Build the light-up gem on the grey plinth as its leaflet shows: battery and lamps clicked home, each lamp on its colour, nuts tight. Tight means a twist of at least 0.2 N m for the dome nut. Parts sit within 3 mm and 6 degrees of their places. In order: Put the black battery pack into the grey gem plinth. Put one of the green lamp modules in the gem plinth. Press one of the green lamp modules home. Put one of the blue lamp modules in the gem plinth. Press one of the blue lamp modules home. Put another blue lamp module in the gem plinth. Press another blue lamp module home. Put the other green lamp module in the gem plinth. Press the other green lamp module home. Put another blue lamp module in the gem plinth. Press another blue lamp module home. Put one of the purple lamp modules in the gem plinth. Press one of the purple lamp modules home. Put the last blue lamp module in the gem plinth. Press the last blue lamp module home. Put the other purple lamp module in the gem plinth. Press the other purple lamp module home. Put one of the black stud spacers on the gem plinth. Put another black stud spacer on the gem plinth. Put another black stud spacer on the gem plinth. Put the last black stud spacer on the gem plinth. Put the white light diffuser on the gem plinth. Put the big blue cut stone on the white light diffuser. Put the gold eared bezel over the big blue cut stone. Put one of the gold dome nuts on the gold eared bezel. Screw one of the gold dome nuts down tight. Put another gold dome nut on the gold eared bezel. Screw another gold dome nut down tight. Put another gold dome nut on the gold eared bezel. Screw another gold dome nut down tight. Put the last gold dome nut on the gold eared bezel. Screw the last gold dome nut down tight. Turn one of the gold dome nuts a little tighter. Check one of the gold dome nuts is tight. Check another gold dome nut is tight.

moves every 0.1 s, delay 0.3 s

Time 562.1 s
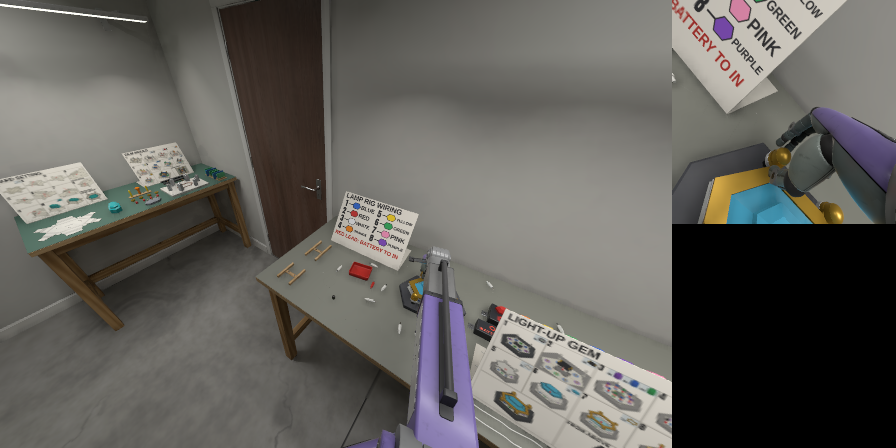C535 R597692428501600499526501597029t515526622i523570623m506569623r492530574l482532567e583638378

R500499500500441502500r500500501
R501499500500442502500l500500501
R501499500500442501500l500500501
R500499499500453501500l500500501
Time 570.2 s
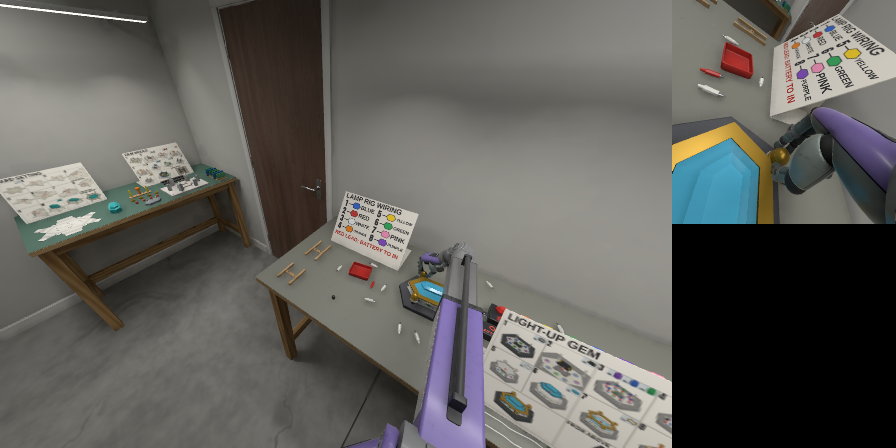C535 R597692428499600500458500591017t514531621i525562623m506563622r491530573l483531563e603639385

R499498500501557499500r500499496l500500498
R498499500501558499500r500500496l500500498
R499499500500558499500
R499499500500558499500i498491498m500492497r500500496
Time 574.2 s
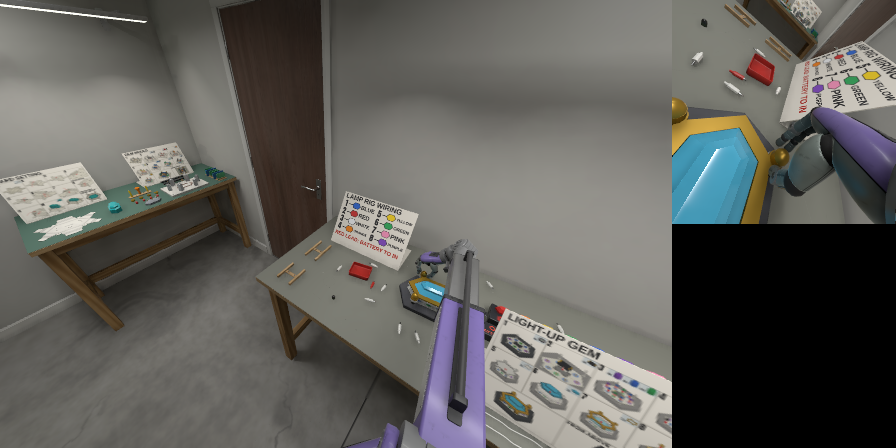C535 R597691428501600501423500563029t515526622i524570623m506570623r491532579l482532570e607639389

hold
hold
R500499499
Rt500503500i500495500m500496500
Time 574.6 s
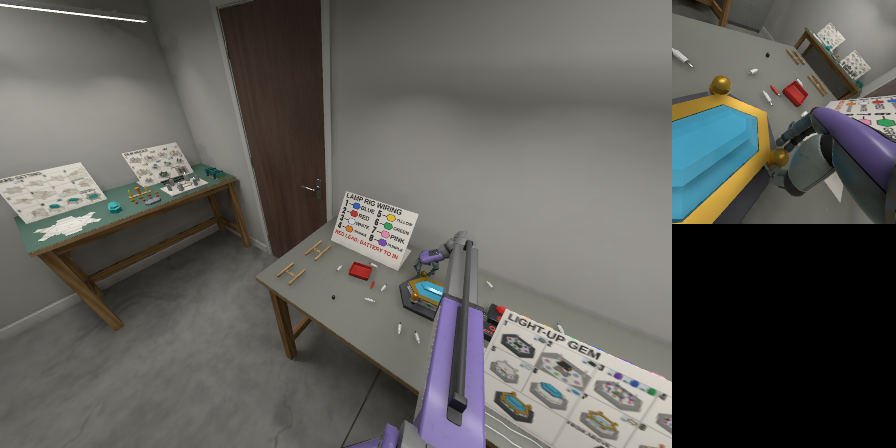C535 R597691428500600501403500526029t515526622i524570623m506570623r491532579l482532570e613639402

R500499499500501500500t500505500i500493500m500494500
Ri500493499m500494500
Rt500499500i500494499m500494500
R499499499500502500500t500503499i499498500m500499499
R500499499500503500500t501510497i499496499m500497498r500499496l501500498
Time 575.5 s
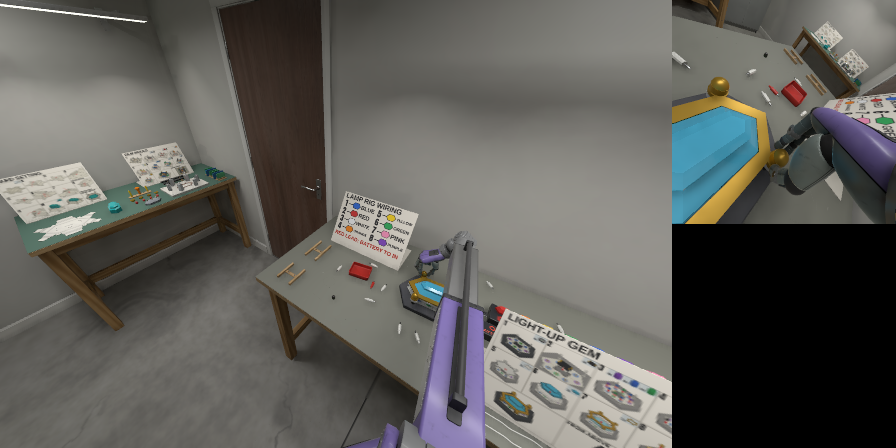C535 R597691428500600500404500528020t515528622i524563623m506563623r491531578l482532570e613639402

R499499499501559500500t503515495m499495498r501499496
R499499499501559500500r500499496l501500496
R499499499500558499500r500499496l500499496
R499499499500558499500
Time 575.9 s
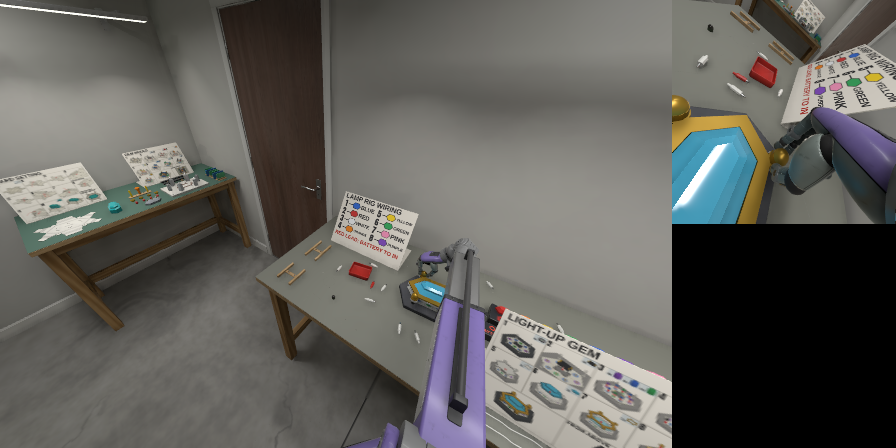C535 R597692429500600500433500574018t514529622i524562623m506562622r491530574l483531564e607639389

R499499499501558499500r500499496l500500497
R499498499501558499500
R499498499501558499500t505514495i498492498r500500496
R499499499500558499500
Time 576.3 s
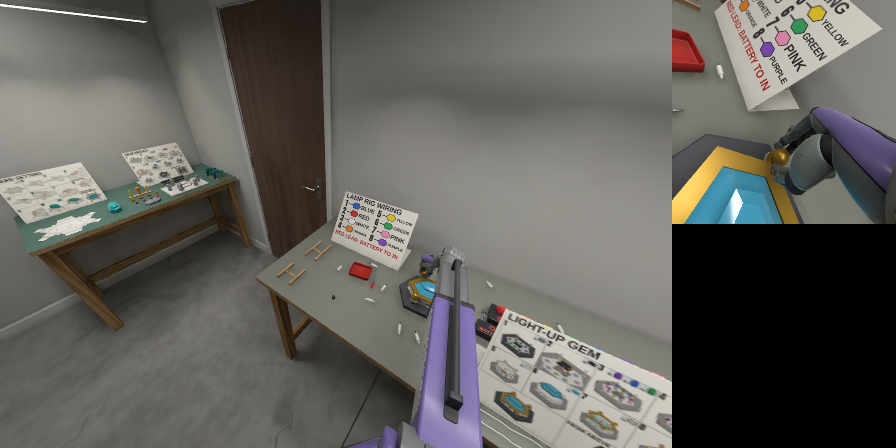C535 R597692428499600499504501600017t514530621i524562623m505563622r492529569l484530559e590638378

R499499499500558499500
R499498500499558499500t503513496i498490498r500500497
R499498500499558499500
R499498500499558499500
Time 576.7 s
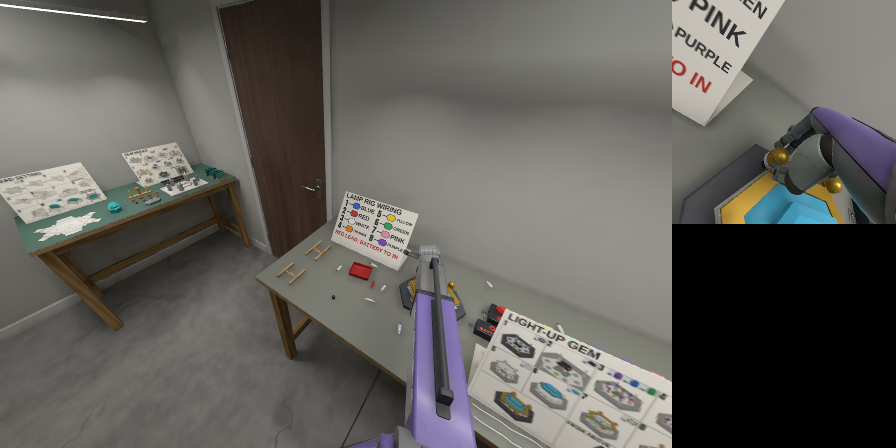C535 R597692428499600500572501569017t515531621i524564623m505563622r492529566l483531557e573638382

R499499500499558500500
R499499499499558500500
R499498499499558500500
R499498499499558500500
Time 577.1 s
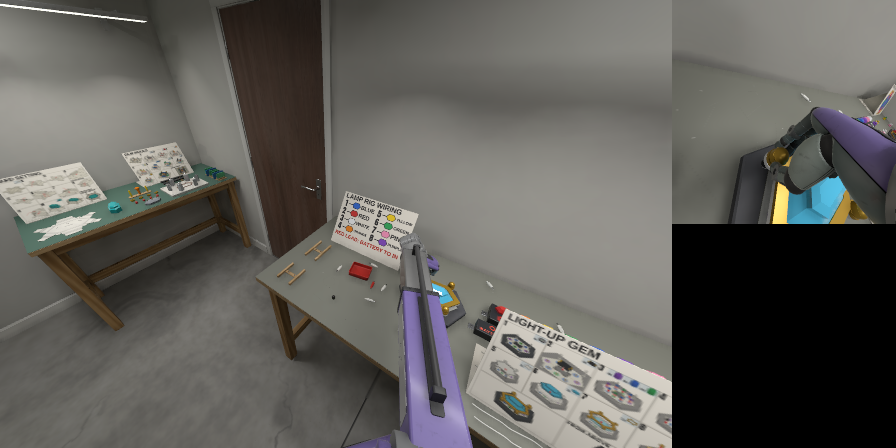C535 R597692428499600501600501500017t515531621i523564623m505563622r492528565l483531557e565639399

R499498500499547501500
R500498500499527501500
hold
R499498499
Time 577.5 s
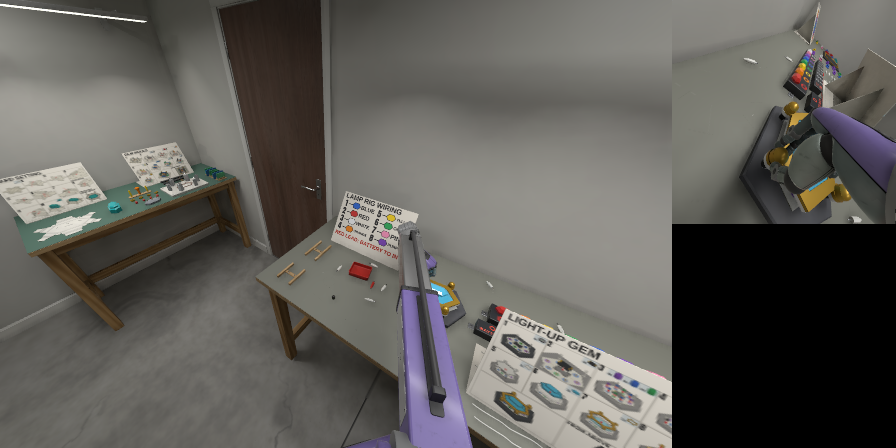C535 R597692428501600502572501431017t516531621i523564623m505563622r492528565l483531557e569639419

hold
Rt501510497i499492498m500496499
R499498499500497500500t500503499i500497500m500499500r500500499
R499498499500491500500t500499500i500501500m500501500r500500499l499500500
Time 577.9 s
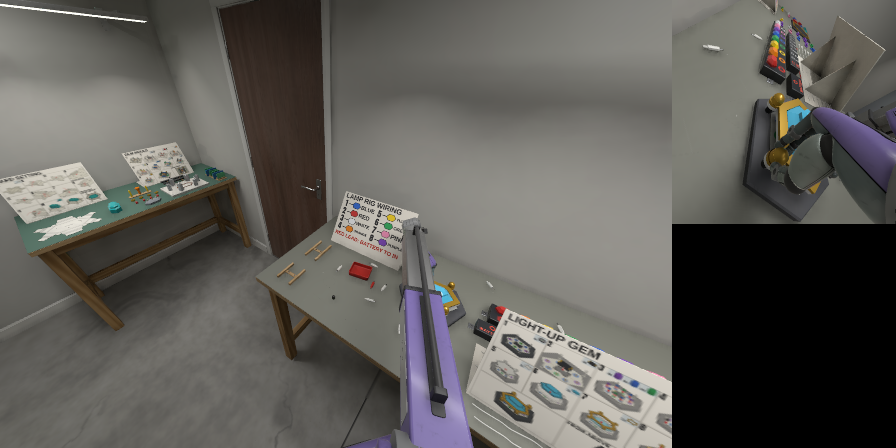C535 R597692428500600501554501416017t515531621i523563623m505563622r492528565l483531557e573639425

R499499499500474500500r499500500l500500499
R499499499500457500500t500499500i499501500m500501500r499500500l501500500
R499499499500445500500t500499500m500501500r501500500l501500500
R500498499500442499500t500497500i500502500m500503500r501500500
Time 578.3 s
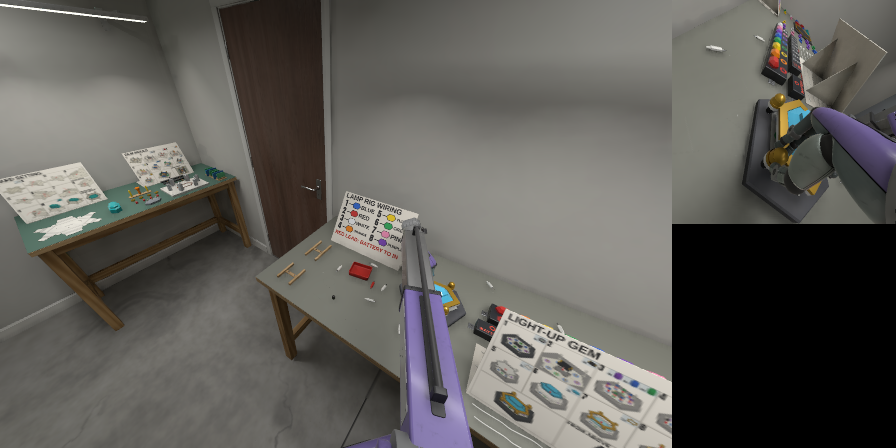C535 R597691428500600501557501418019t515530622i524564623m505563623r492528565l483531557e573639424

R500499499501441499500t500497500i500504500m500504500
R500499499501442499500i500503500
R500499499501441499500i500503500r499500503l500500503
R500498499501442499500i500501499m501501500r499501506l499500505
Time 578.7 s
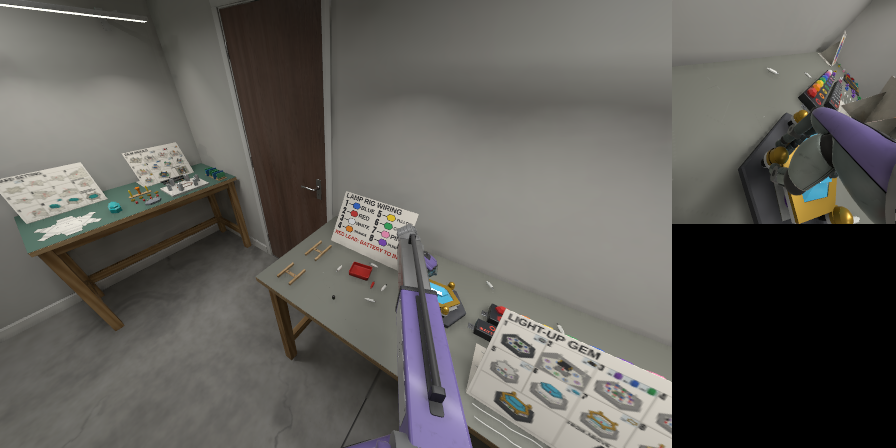C535 R597691428499600500595501468023t515528622i523567623m505566623r493528565l483531556e565639409

R500498498501442500500l499501510
R501499498501442500500l499500506
R502499498502443500500i501499500r500502507l500501505
R502498499502443500500r500502504
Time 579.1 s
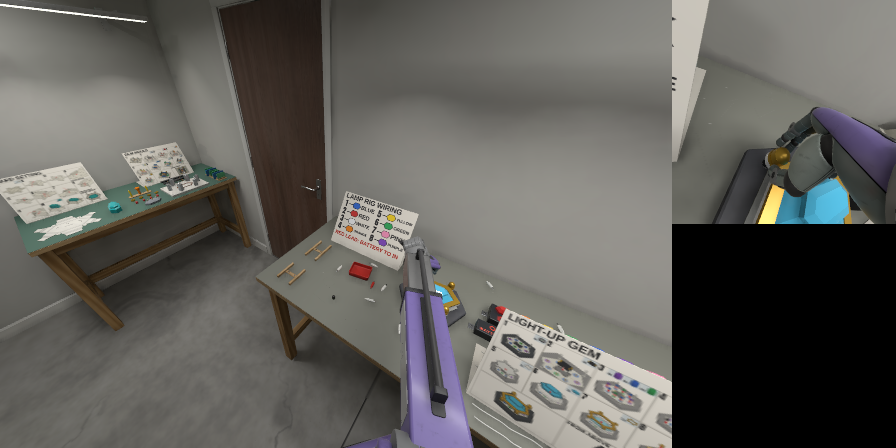C535 R597692429500600499590501544028t515526622i523570623m505569623r492529568l483531558e568638389

R502498499502443500500r500501503l500501502
R502498500501442500500r499501502l500501505
R501499500501442501500
R501498500501441501500l500501502
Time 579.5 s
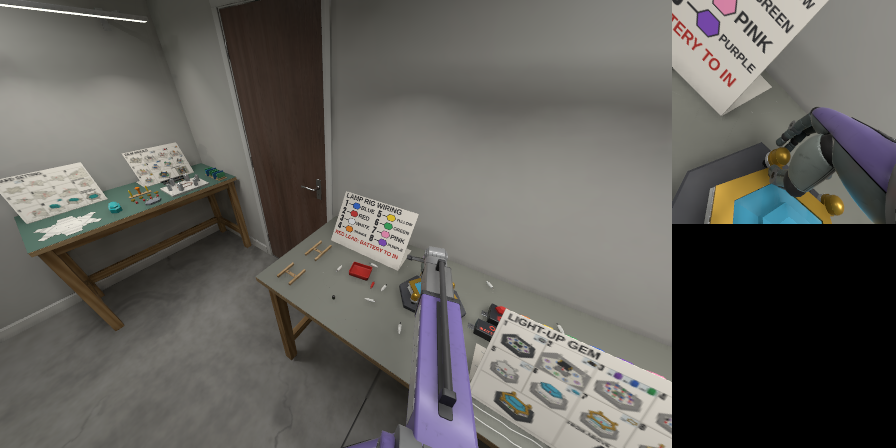C535 R597692428500600499535501594028t516526622i524570623m506569623r492531575l482532566e581638378

R501498500501441501500l500500502
R501498500500441501500
R500499500500441501500
R500499500499445501500
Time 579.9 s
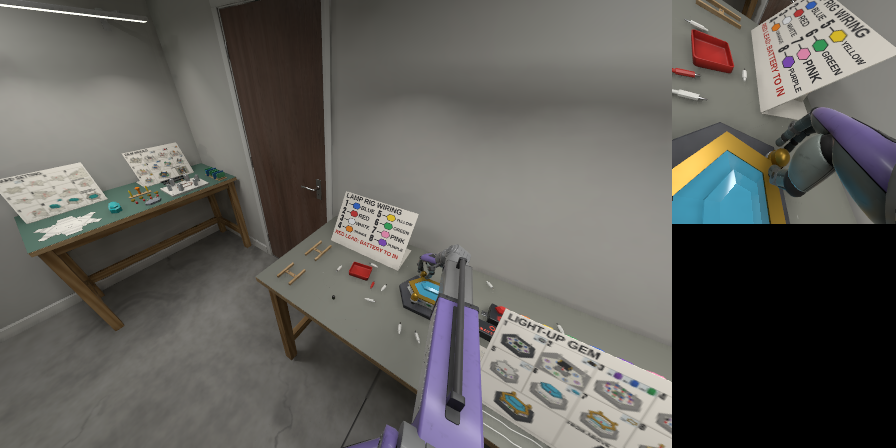C535 R597692428501600500461501592028t516526622i524569623m506569623r491532578l482532569e599638382

R500499500499463501500
hold
R500499499
hold
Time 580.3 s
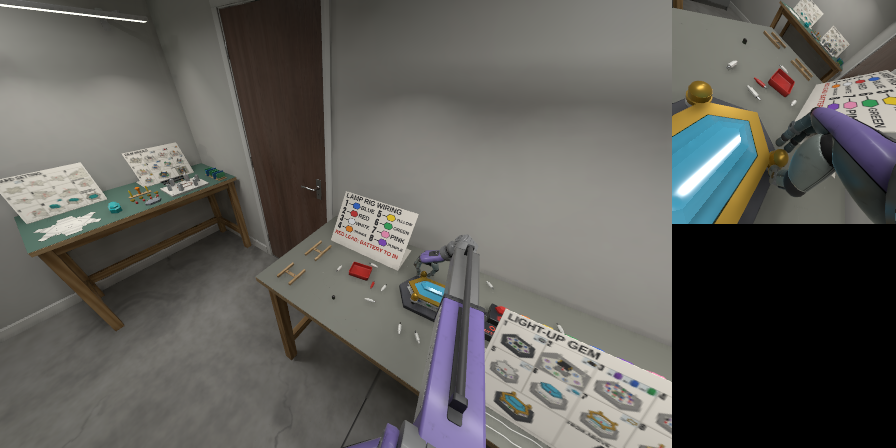C535 R597691428501600501408500540028t516526622i524569623m506569623r491532578l482532570e611639398

hold
Rt500502500i500497500m500497500
R500499499500501500500t500506500i500496500m500495500
Rt499504500i500495500
Rt500499500i500495500m500495500
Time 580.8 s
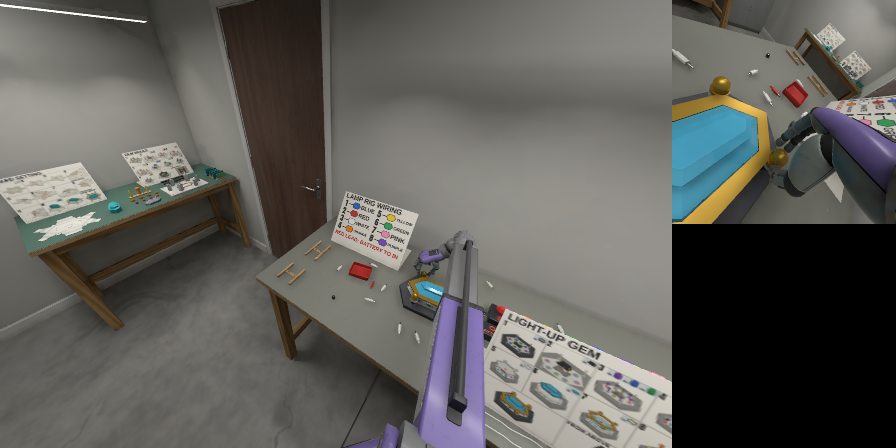C535 R597691428500600500403500526028t515526622i524569623m506569623r491532578l482532570e613639403

R499499500500502500500t500498500i500495500m500495500
R499499500500507500500t500504499i499499499m500499499
R500500499500525500500t501510498i499498499m500498498r501499497l501500498
R500499498500543500500t501511497i499497499m500498498r501499496l502499496
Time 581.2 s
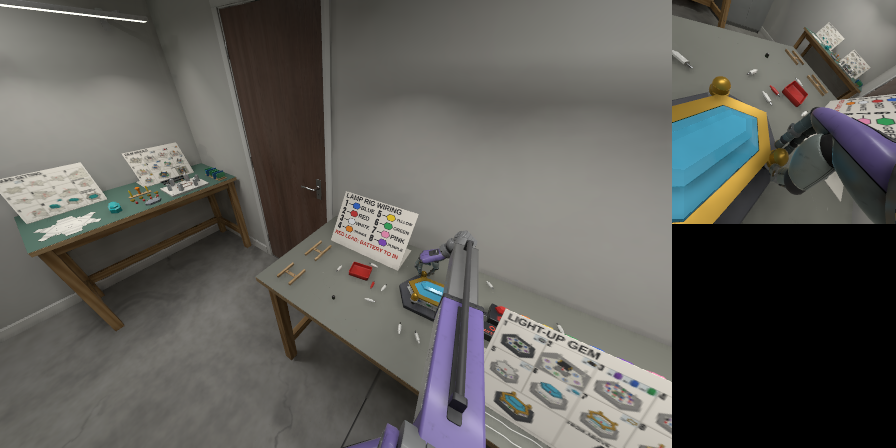C535 R597691428500600500404500527021t515528622i524564623m506564623r491532578l482532570e613639402

R499499498501555500500t501511497i499495499m500496499
R499499499501558500500t502511497i499494499m500495499r500499496l502499496
R499499499501558500500t503512496m499494498r500499496l501499496
R499499499501558500500t504514496i499493498m499493497r500499496
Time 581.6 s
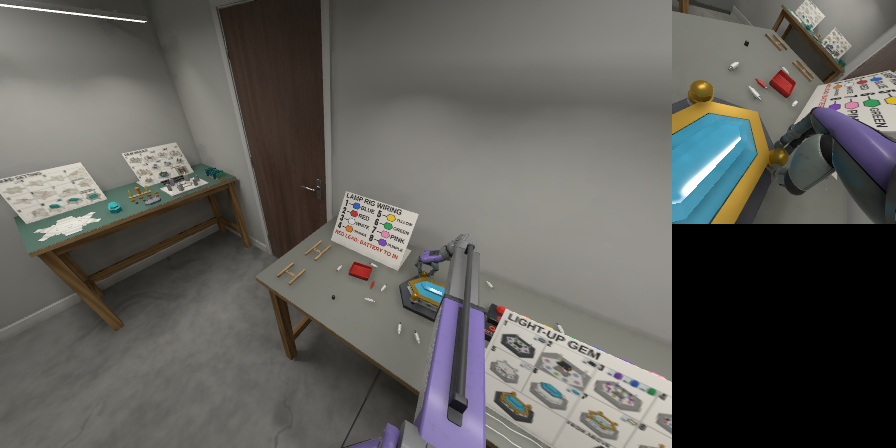C535 R597691428500600500415500553019t514529622i524563623m506563622r492531576l482532568e610639395

R499499498501558500500r500499496l501499496
R498499499501558500500r500499496
R498499499501558499500r500499496l501500497
R498499499500558499500r500499496
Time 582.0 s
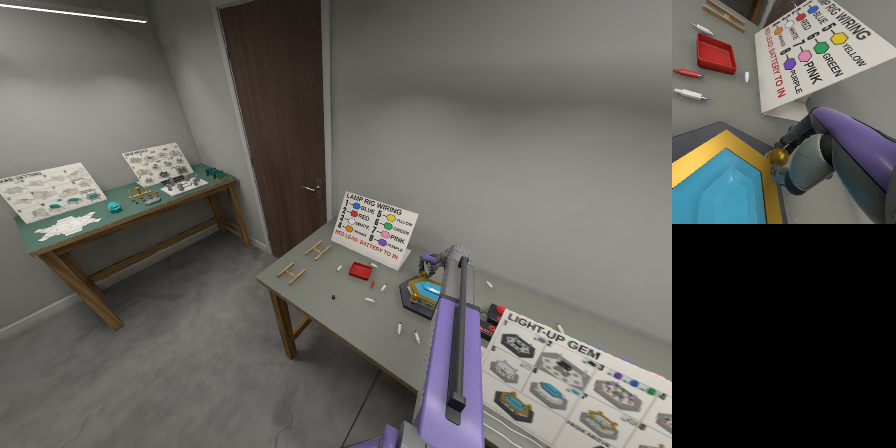C535 R598692429500600499476501597018t514529621i524563623m506563622r492530572l483530563e597639381

R498498500500558499500
R499498500500558499500t503512496r500500496l500501499
R499499500500558499500
R499499500500559499500
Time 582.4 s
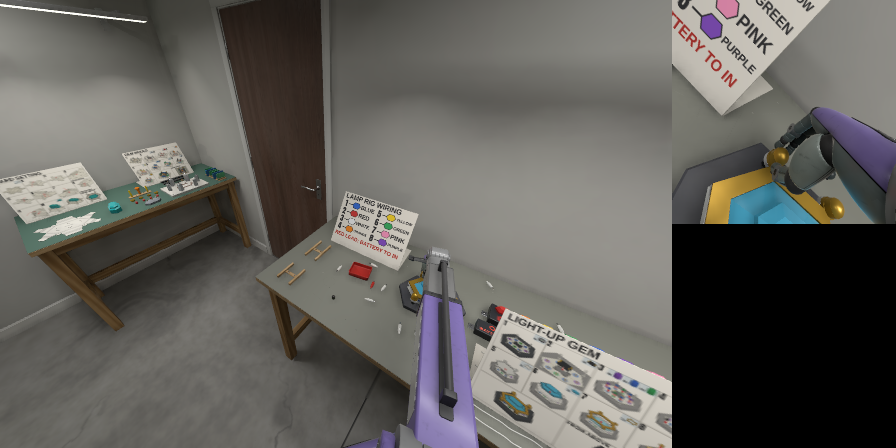C535 R597692428499600500549501587018t514531621i524564623m506564622r492529568l484530559e579638379

R499499500499559499500i499491498r499500497l500501499
R500498500499558499500
R500498500499558500500
R500499500499558500500
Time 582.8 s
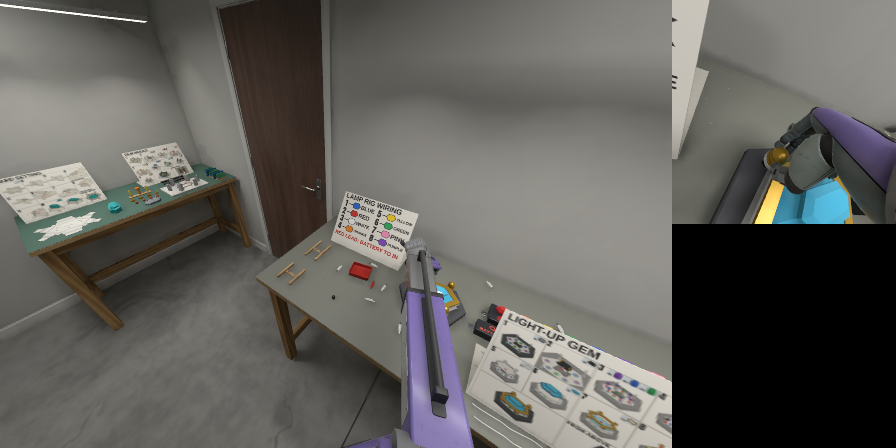C535 R597692428499600501596501528018t514531621i524564623m506564622r492529566l483531558e566638392

R499499500499559501500
R500498500499555501500
R500498500498536500500
R500498499498517500500
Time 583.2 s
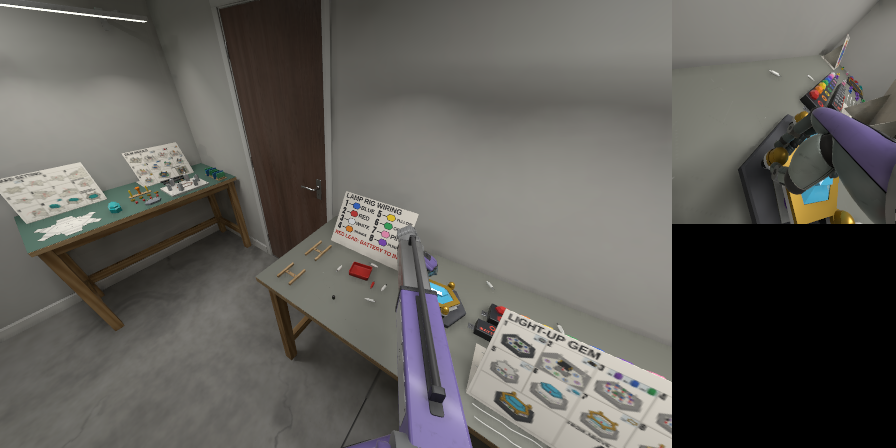C535 R597692428500600502589501454018t515530621i524563623m506563622r492529564l483531556e566639412

hold
Rt503510497i498493498m500494498
Rt502508498i498494499m500496499
hold
